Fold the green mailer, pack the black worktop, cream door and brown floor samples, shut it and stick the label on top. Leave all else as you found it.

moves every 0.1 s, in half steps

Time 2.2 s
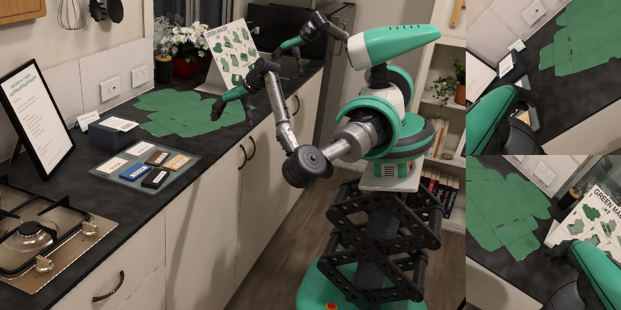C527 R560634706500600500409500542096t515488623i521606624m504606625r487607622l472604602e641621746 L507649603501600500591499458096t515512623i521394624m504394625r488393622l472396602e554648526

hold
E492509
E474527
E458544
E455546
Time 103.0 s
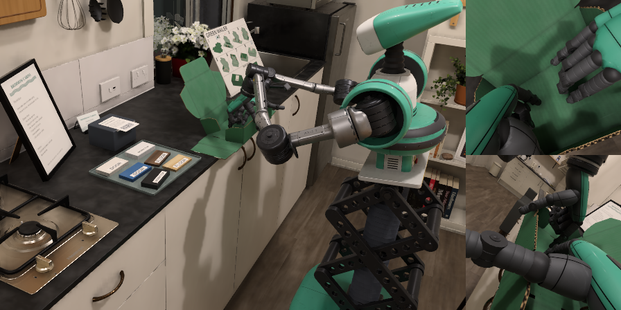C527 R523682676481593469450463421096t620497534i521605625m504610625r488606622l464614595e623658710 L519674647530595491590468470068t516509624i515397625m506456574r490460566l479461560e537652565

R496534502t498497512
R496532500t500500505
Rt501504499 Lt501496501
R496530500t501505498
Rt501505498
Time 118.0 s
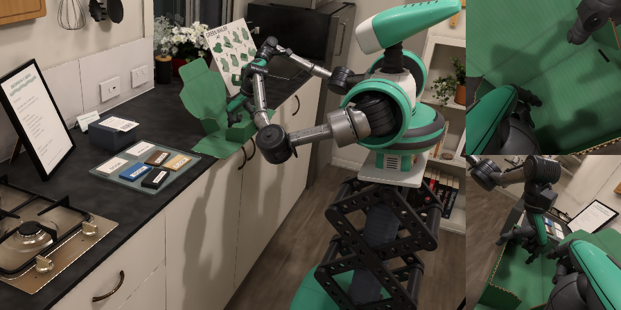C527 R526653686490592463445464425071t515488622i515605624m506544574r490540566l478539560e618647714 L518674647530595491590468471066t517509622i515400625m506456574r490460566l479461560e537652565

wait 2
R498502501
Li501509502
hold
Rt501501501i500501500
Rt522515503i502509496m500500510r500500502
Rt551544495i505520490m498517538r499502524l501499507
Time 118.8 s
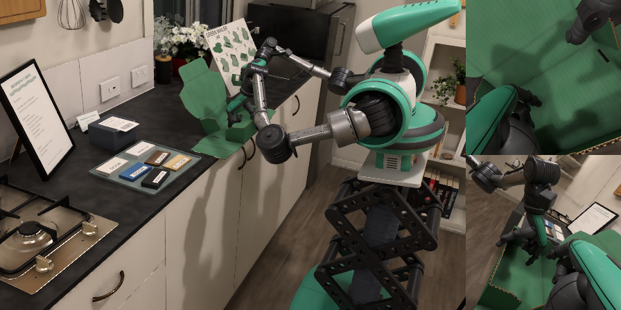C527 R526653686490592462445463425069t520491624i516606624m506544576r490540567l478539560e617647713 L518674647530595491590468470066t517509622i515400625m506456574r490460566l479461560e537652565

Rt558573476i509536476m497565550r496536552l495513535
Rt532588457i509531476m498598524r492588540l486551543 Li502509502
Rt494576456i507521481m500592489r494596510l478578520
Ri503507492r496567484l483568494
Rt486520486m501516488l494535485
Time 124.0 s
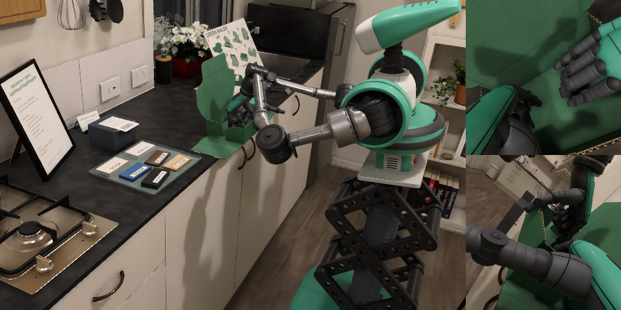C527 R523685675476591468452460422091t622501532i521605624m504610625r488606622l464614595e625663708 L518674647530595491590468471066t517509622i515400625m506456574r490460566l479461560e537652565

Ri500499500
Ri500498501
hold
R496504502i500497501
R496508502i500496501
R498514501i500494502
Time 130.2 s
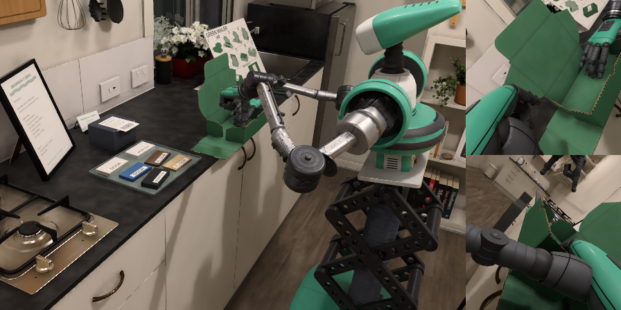C527 R523686676472590467454457422092t622501532i522607624m503610625r488606622l464614595e626664707 L508649611489598518551521417071t515512623i515396624m506456574r490460566l479461560e550640508

Le499516507
Le499538521
Le500554531
Le501560538
Le502562544
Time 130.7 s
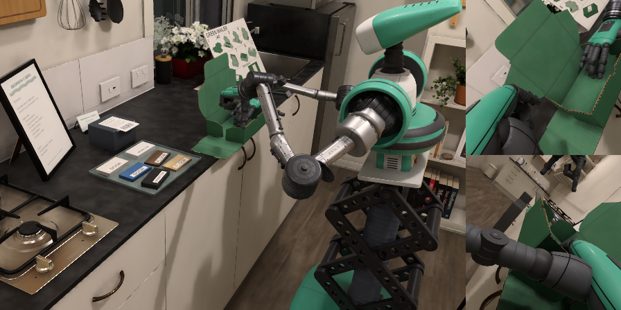C527 R523686676472590467454457422092t622501532i522607624m503610625r488606622l464614595e626664707 L508649611489598518551521417071t515512623i515396624m506456574r490460566l479461560e550650514

Le503554541
hold
hold
hold
hold
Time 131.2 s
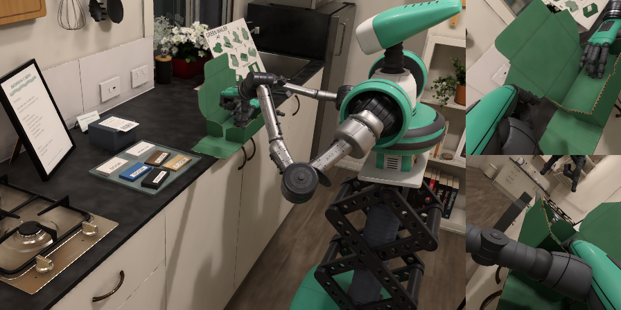C527 R523686676472590467454457422092t622501532i522607624m503610625r488606622l464614595e626664707 L508649611489598518551521417071t515512623i515396624m506456574r490460566l479461560e550657519

L503526479506502504500e539516465
L510548457515504508500e581536438
L514560444521506510500e610564448
L512560443521504512500e624576470
L512566438521504512500e639570483
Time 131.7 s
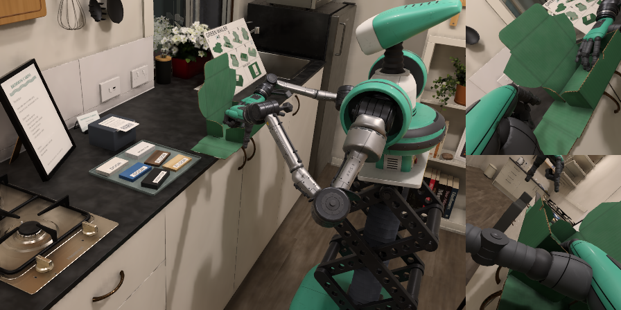C527 R523686676472590467454457422092t622501532i522607624m503610625r488606622l464614595e625664707 L511661599481592534546538420071t515512623i515396624m506456574r490460566l479461560e571669509

L514572435521504512500e648558491
L515576432522506513500e647538494
L513578431522504513500e637526506
L509578446522500513500
L503580470521496512500
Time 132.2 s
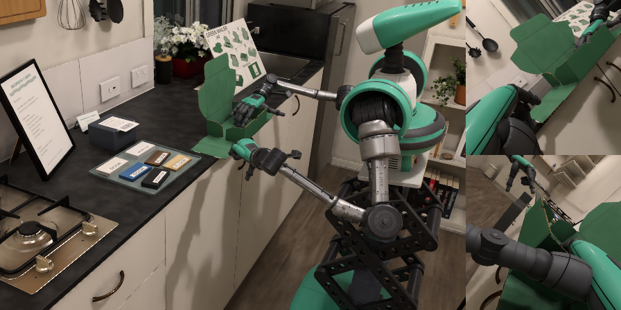C527 R523686676472590467454457422092t622501532i522607624m503610625r488606622l464614595e625664707 L515677584472581551538558428071t515512623i515396624m506456574r490460566l479461560e607679510

L497580490521494510500
L494580501518494509500
L489574510516494510500
L485566514515492508500
L475546521512494505500
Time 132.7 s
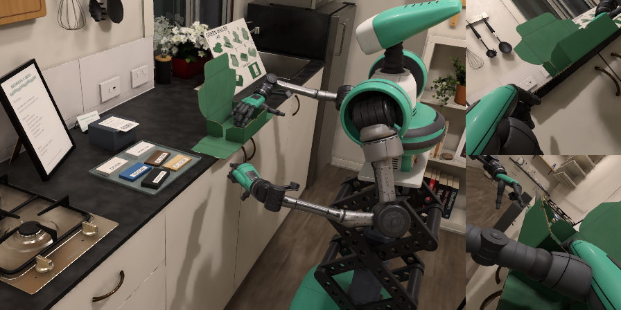C527 R523686676472590467454457422092t622501532i522607624m503610625r488606622l464614595e625664707 L513697585461568562536574443071t515512623i515396624m506456574r490460566l479461560e619686524

L467524528
L460508531
L458504532
L468488525
L481468512500502500500
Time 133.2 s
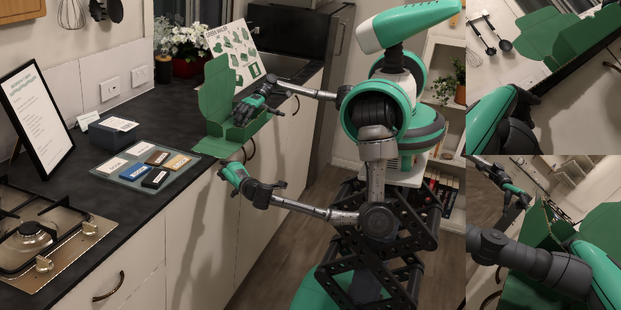C527 R523686676472590467454457422092t622501532i522607624m503610625r488606622l464614595e626664707 L505696592460567563536575444071t515512623i515396624m506456574r490460566l479461560e611689528

L490452503497506499500
L491448500496510497500i500498499
L485446501494518496500
L479448504491526495500i500497499
L476448505486530494500i500495498
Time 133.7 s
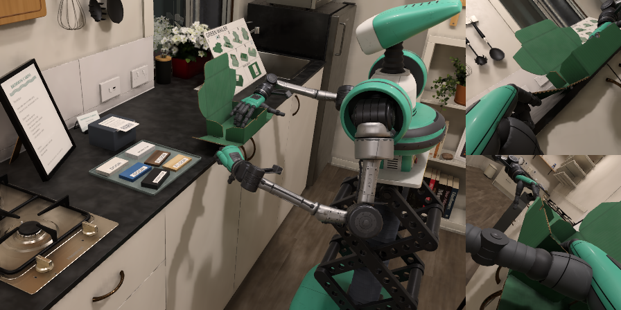C527 R523686676472590467454457422092t622501532i522607624m503610625r488606622l464614595e625664707 L503683592472571564528570434070t515512623i515397625m506456574r490460566l479461560e599686521

L476448510483532493500i500494498
L478446513483532493500i500495498
L478446518484532495500i500494498
L478448524485532496500
L480452532485532496500
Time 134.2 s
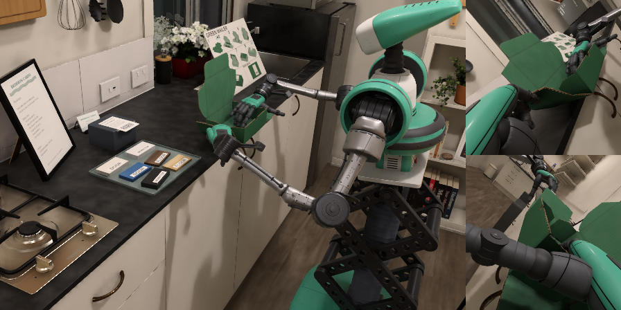C527 R523686676472590467454457422092t622501532i522607624m503610625r488606622l464614595e626664707 L499669596493581558509558419073t515512623i515393623m506456574r490460566l479461560e573675516

L482456540486534498500
L483460546487534500500
L488464553487532500500
L495468558485530501500
L502474559486526503500i499499499
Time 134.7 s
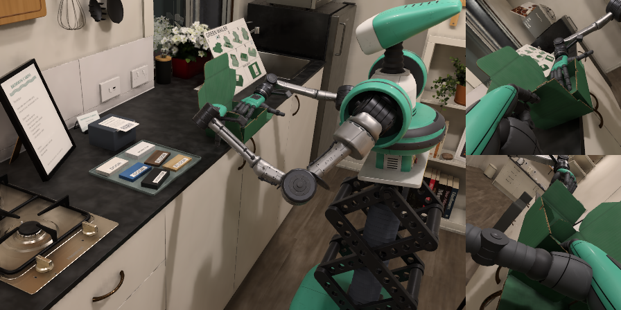C527 R523686676472590467454457422092t622501532i522607624m503610625r488606622l464614595e626664707 L498659608509588546483547413073t515512623i515392623m506456574r490460566l479461560e552664526

L509482558487522502500
L508490543492514502500
Li500498499
L496502506i501496499
hold
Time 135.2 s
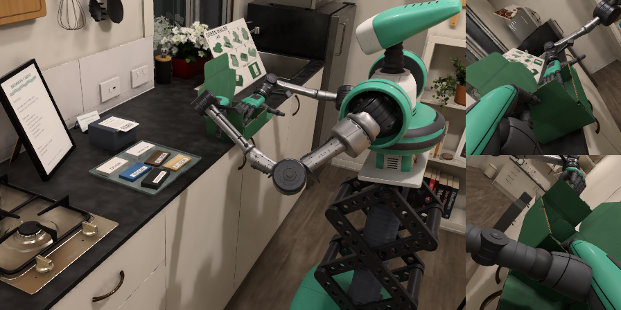C527 R523686676472590467454457422092t622501532i522607624m503610625r488606622l464614595e625664707 L500657614511591541475542413071t515512623i515396624m506456574r490460566l479461560e546661533

Li501495498
hold
hold
L496502504
Li501495498
hold
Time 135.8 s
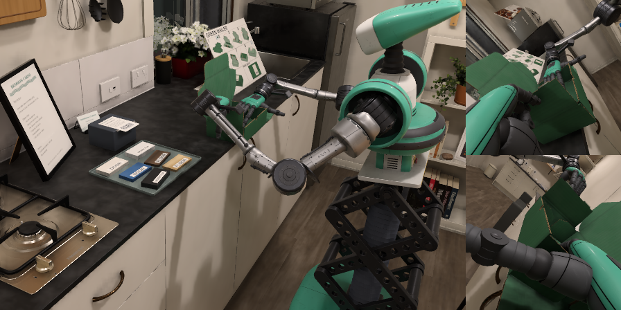C527 R523686676472590467454457422092t622501532i522607624m503610625r488606622l464614595e625664707 L500657615511591541476543413071t515512623i516396624m506456574r490460566l479461560e546661533

L495504503
Li500494497
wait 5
Li499494497
Li500499499
Lm500500501
Li502499500m500499514r500501505l500500502
Li503497499m498485536r499497528l502504514
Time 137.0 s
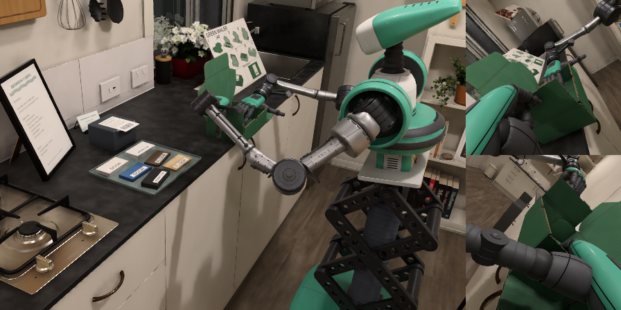C527 R523686676472590467454457422092t622501532i522607624m503610625r488606622l464614595e625664707 L499657615511590541475543413070t515512623i516398625m506457577r490460567l479461560e546661533

Li504496499m498454547r497470552l498488539
Li504498500m498441536r495444550l493457546
Lm500453515r498437527l491437528
Li502499500r500464505l495449506
Lm500492499r502483498
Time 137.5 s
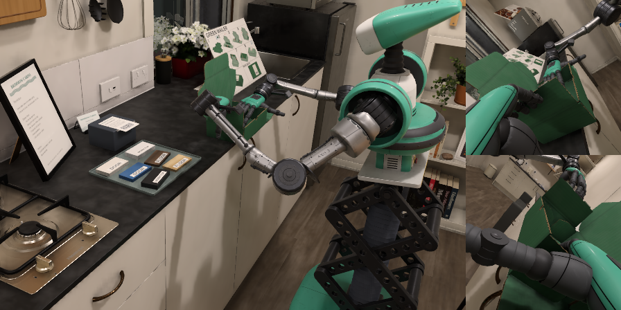C527 R523686676472590467454457422092t622501532i522607624m503610625r488606622l464614595e625664707 L499657615511591541476543413096t515512623i520396625m504396625r487399623l472403606e546661533

Li502498499r501493498l501492496
L496502504t500494502i501501501m500502500r500499499l500499500
L502502521494502501500t500487502i500507501m500509500r500508499l500505502
L509502545487506502500t500483501i500511500m500512500r500512500l500509504
L513508558480510505500i500512500m500512500r500512500l500508503
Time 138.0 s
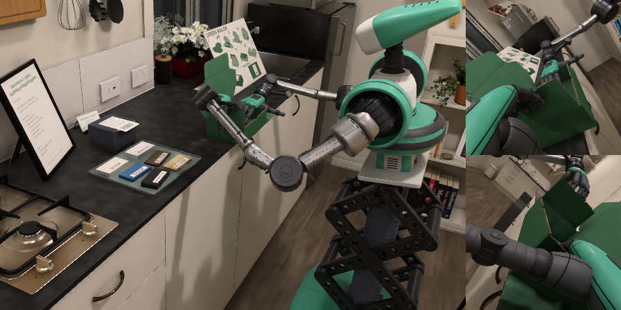C527 R523686676472590467454457422092t622501532i522607624m503610625r488606622l464614595e625664707 L501657620511593535472537411078t515498625i521407626m504404625r488404621l472406608e544660536

L514518560477510507500t500491499i500510499m500512500r500513500l500507502
L511530555473508509500t500494500i500510500m500512500r500512500l500508501
L506542548470504511500t500492500i500505500m500510500r500505500l500503500
L497546539468502512500i500506500m500505500r500505500l499499499
L487546529468500512500t500497500i500501500m500499500l499500498
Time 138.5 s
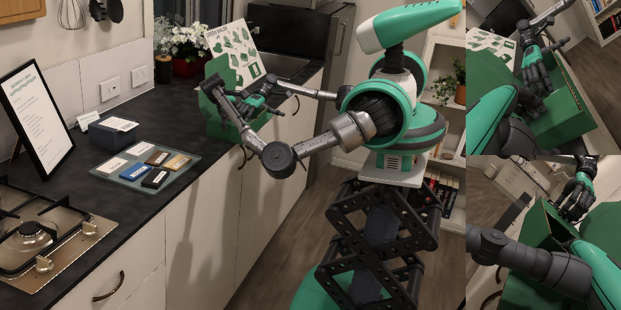C527 R523686676472590467454457422092t622501532i522607624m503610625r488606622l464614595e625664707 L504664630505599513465514407054t515488624i521417625m504420624r488416621l473418611e539655547

L483546524471500510500t501490500i500505500m500500501l499499498
L482542522478500509500t501486499i500507500m500503501r500505500l500504498
L486526516487500504500t500494499i500504500m500504500l500503499
L490512507t499507500i500499500r500499500l500499500
L494506501498498501500t499510501
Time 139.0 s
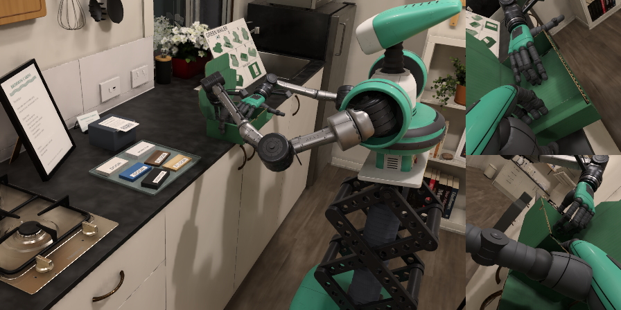C527 R523686676472590467454457422092t622501532i522607624m503610625r488606622l464614595e625664707 L501671634499600497465497406047t515482624i521421625m504420625r488421621l473419609e537653553

Li500497500
L494504501r500499500l500499500
Ri499497501m501500500 Lt500498500i500501500m499500501r500502500l500501500
R497530499504498494500i498495502m502500501 L494508501497502504500t500494500i500505500r500505500l500505500
R497530499506498495500i498493502 L494514501496502511500
R497528499506498495500i498489503m502499501 L493518499495502513500t500495500i499500500r499500500l500505500
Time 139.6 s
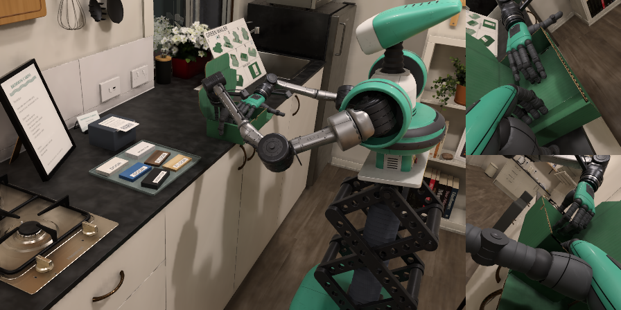C527 R523686676472590468454458422093t622501532i521608623m504611625r488606622l464614595e626664707 L501672634496600496465495407048t515483625i521421625m503419626r488422621l473420609e537653553

R497528499507498496500i498487504m502497501 L493518499495502513500t500496500i500498500m501500500r500498500l500505500
Ri499488504m502496501 L491520500495502513500t500496500i500498500l500505500
R497528499508500498500 L493520499495504513500t500496500l500505500
L493518499495504513500t500496500l500505500
R500528500 L493516499495502513500t500496500l500505500
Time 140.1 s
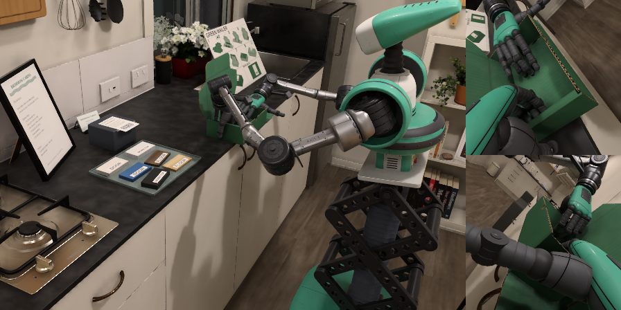C527 R523686676470590469456458421092t622501532i521607624m505610625r488606622l464614595e626664707 L499676633482598493464486408043t515476625i521419625m504418626r488420621l472429609e538654551

L495512498496502511500t500496500l500505500
L496508500t500496500l500499500
Lt500496499l500499500
Lt500496499
Lt500496500
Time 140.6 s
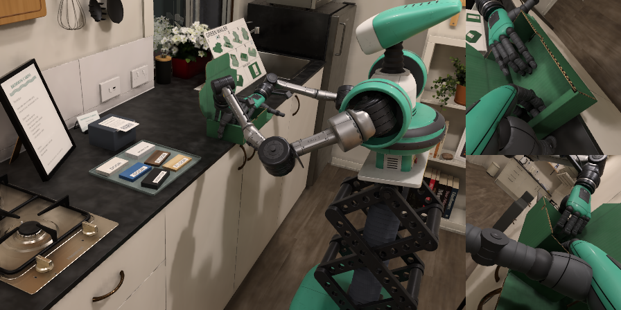C527 R523686676470590469456458421092t622501532i521607624m505610625r488606622l464614595e626664707 L499676633477597492463484408037t515470624i521419625m504418626r488420621l472430609e538654550

Lt500498500
hold
L495510498t500498500
L494510496
L492510493502498499500
L491508491509502496500t500498500i500501500
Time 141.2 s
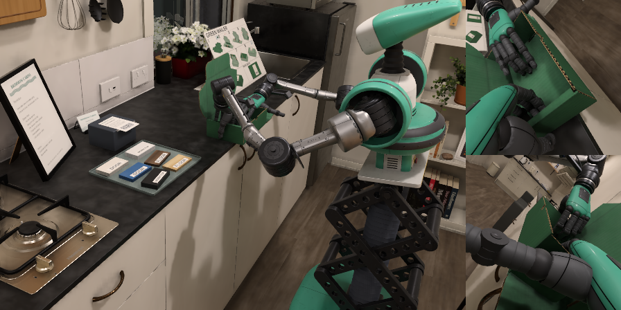C527 R523686676470590469456458421093t622501532i521607624m505610625r488606622l464614595e626664707 L499676633478597493463485408034t515467624i521418625m504418626r488420621l472429609e538654549

L488508490519504493500t500498500i500501500
L488506490523504493500i500501500
L491502491526504494500t500498500l500501500
L491500491528506493500l500501500
L491500491527506491500t499498500l500501500
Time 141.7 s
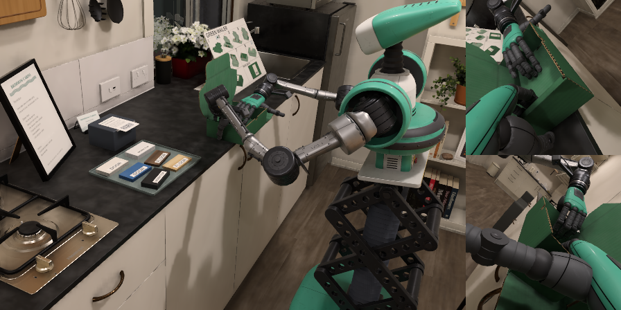C527 R523686676470590469456458421093t622501532i521607624m505610625r488606622l464614595e626664707 L498677632483598511459503409031t516464624i521418625m504418626r488420621l472426609e541659543

L489502492527506491500l500501500
L489502492527504491500t500498500l500500499
L489500492528504493500t500498500
L491500491525504492500t500498500l500501500
L493500495517502494500t500498500
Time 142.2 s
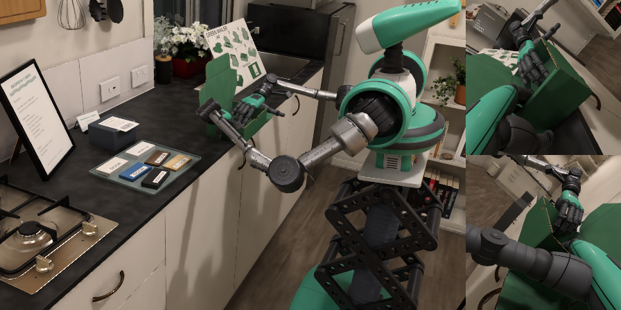C527 R523686676470590469456458421093t622501532i521607624m505610625r488606622l464614595e626664707 L497677631491593537455529416029t515462624i521418625m504418626r488419622l472421609e545664541

L494500496t500498500i500501500r500501500
L493498495t500498500r500501500l500502500
Lt500498500l500501500
Lt500498500i500501500r500501500
Lt500498500i500501500r500501500
Lt500498499i500503500m500503499
L494500496t501488494i499509499m500506498r500502500
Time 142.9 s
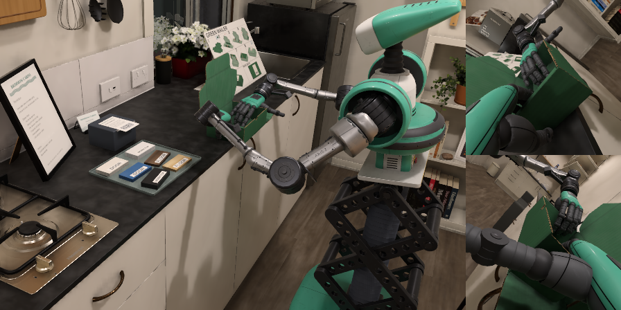C527 R523686676470590469456458421093t622501532i521607624m505611625r488606622l464614595e626664707 L497677631492592539455532417026t515458624i521417625m504417626r488418622l472419609e546664541

Lt503477488i499516498m500509498r500504499l500503500
L494500496498498501500t504475486i499519498m500510498r500505499
L493498495488496504500t503480489i500518498m500510498r500505499l500504500
L493498495480494505500t503482490
L491500496474492506500r500505500
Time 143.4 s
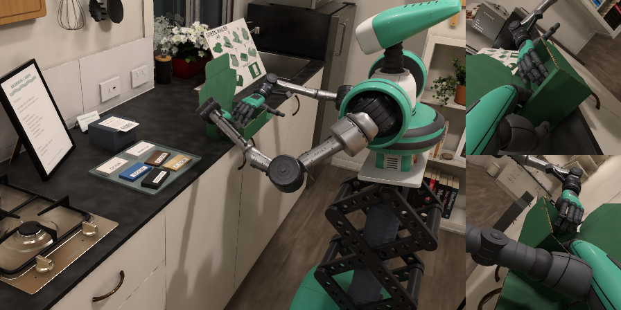C527 R523686676471590469456458421093t622501532i521607624m505611625r488606622l464614595e626664707 L497677630490594532455525414014t516449620i521420625m504420625r487420621l472421609e544662541

L491502496474492506500m500510498l500502501
L490506494472492507500t502483490i499518497
L489508492479492506500r500505499l500501500
L488510490492494502500
L487512487503498496500l500501500
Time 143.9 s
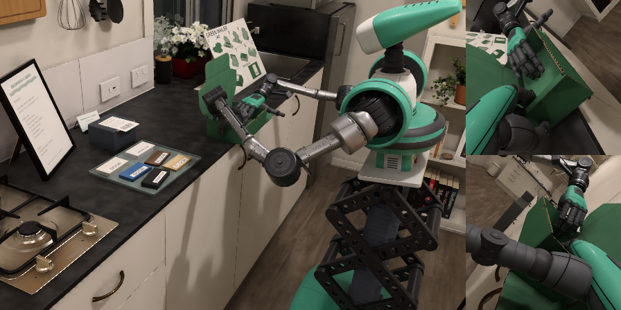C527 R523686676471590469455459421093t622501532i521608623m505611625r488606622l464614595e625664707 L497676630483597517458508410013t516448620i521420625m504420625r487421621l472422609e542659542

L487512487511500495500
L488510488513502494500t502484491
L488510490513502496500t502485491l501502500
L489508492513502496500t502486492r501505500
L488506490513500496500
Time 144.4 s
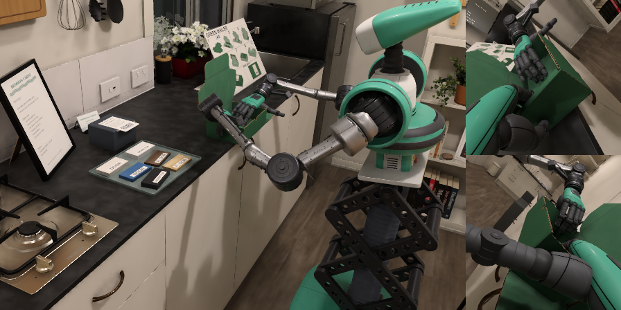C527 R523686676471591469456459421093t622501532i521608623m506611625r488606622l464614595e625664707 L497676629488595529456521413010t516446619i521422625m504421625r487421621l472421609e544662540

L489506492513500496500m500509498r501505500l500503500
L491504491515502495500r500505499
L491504491513502496500t502487493
L489502492509500496500r500505499
L489502492l501504500
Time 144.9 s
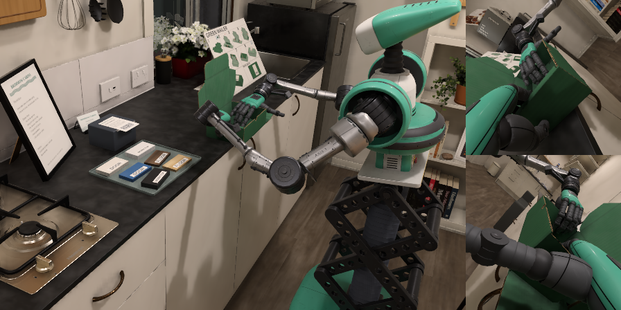C527 R523686676471591469456459420094t622501532i521609623m506612625r488606622l464614595e625664707 L497677629492592538454531416009t516447619i521423625m504423625r487422621l472420609e545664540

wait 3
R501528502507500496500
hold
R501526502509502496500 Lt501487493l500505500
Ri500493503m497496500
Ri500490503m496494501
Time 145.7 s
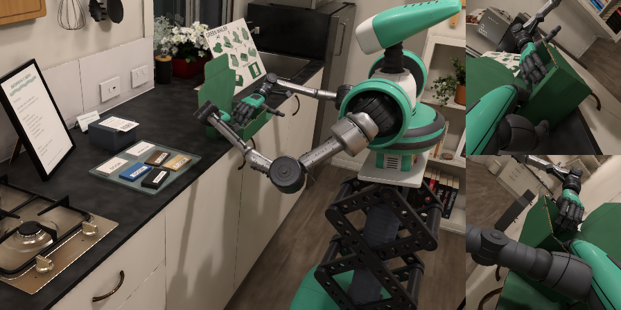C527 R523686676471591471455460420095t622501532i521609623m506613624r488606622l464614595e625664707 L497677629492592538454530416008t516447619i521423625m504423625r487423621l472421609e545663540

Ri500488504m495491501
Ri500486505m496488502
Rm498486502
Rm501487503 L492502493504498498500
R500526504507500496500 L490502494494496501500t501488494
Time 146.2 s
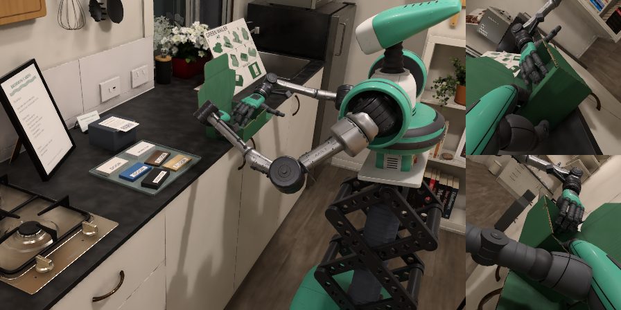C527 R522686675471591470455460420094t622501532i521609623m501610624r488606622l464614595e625664707 L497677629492592538455530416008t516447619i521423625m504423625r487423621l472421609e545663540

L491502495485494505500
L491502495479492506500
L490504494477490507500r500505500l500505500
L490504494476490505500m500508498
L489506492478492504500t500489495i500515498l500505500
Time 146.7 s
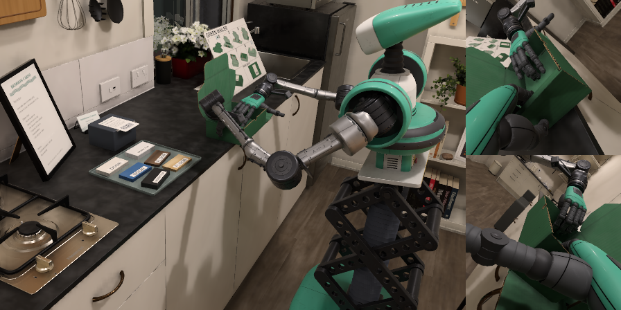C527 R522686675471591471456460420093t622501532i521609623m501610624r488606622l464614595e625664707 L497676629485596522457514411006t516445619i521425625m504424624r487423621l472423609e542659541

L487508491489496501500r501505499
L486510489504498498500m501508499r501506499
L488508488512500496500i500515497m501509499l500505500
L487508487513500496500
L488506488514500493500m500509498
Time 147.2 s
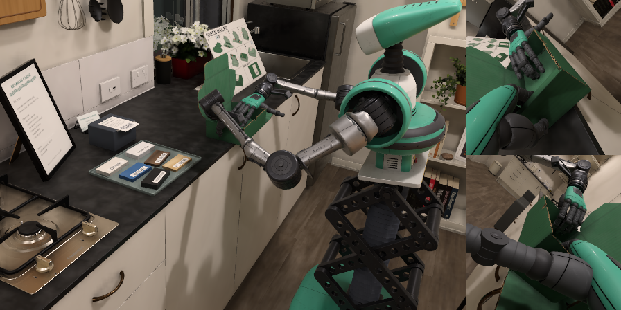C527 R522686676471591471456460420094t622501532i521609623m502611624r488606622l464614595e625664707 L496676628486596522456514411004t516444619i521425625m505425625r488424622l472423609e543660540

L488506488514500493500
L488504490515500495500
L488504488518500496500t501489495
L488504490520500495500r500505499
L488504490518502496500t501487494m500506498
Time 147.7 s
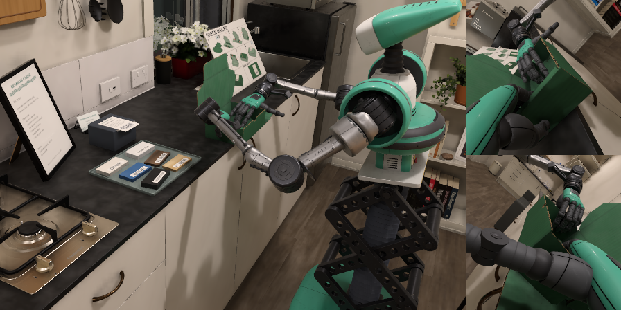C527 R522686676471591471456460420094t622501532i521609623m502611624r488606622l464614595e625664707 L496676628490594533455525414004t516446620i521427625m504427625r488426621l472423609e545662539

L491506491513500496500t501485492i499512497
hold
hold
L489504492505500497500
hold
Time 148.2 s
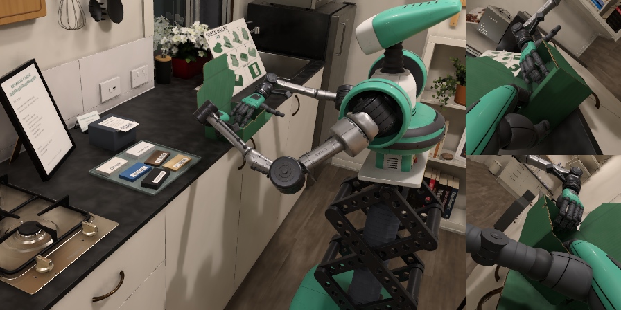C527 R522686676471591471456460420094t622501532i521609623m502611624r488606622l464614595e625664707 L496676627492593537455530416004t516446621i521427624m504427625r488426621l472423609e545663539

hold
L496504502508496512500t501488494i500510499m500504499l501504500
L502504513508492525500t500493497i500507499m500502499r500503499
L503504514508492530500t499496498i500505500m500501499r500502500l501505500
R502528504m504499501 L500506513506494530500t498497499i500502500m500499500l500504500
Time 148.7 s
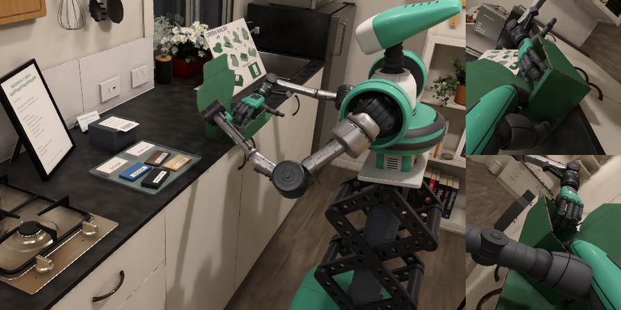C527 R522685675470591471456460420093t622501532i521608623m501610625r488606622l464614595e625664707 L496676628480590537454525415005t516448622i521429624m504428624r488427621l472424609e548665536

Rm507500501 L496506511505494533500t499497499i500500501r500501500
Rm508500501 L498506510505492533500t499497499i500498501m500500501
Rm508498501 L499504507505492533500t500495498
Rm504495501 L499502507505494533500m500501500r500501500
Rm500492501 L500502509503494532500
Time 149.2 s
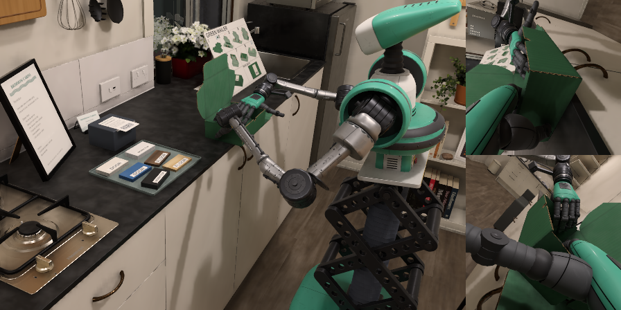C527 R522686676470591471455460420095t622501532i521609623m509613625r488606622l464614595e625664707 L495676629450578538454513412009t516451623i521427625m504427625r488428621l472426609e553668529

L500502509502494530500t499494498i500501500
L499502507502496521500
L499504507t498495498i501500500r500501500
Lt500494498i500501500l500501501
hold
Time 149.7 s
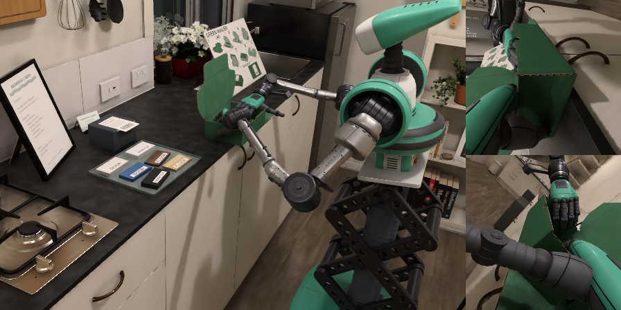C527 R522686676471591471456460420094t622501532i521609623m508612624r488606622l464614595e625664707 L494676629438570537455507411008t516451623i521428625m504428625r488428622l472427609e555669527

R502522504 L501506506501500502500t500493498
R502502504 L497502504t499504501i500499500m500498500r500499500l500498500
R502480504 L497498504500500500500t499521502i500494500m500495500r500494500l500494500
R502458504m495499501 L499496507494496492500t499532501i500492500m500493500r500494500l500491500
R501442502i500492502m495503500 L506496508487494482500t500526500i500493500r500493500l500492500
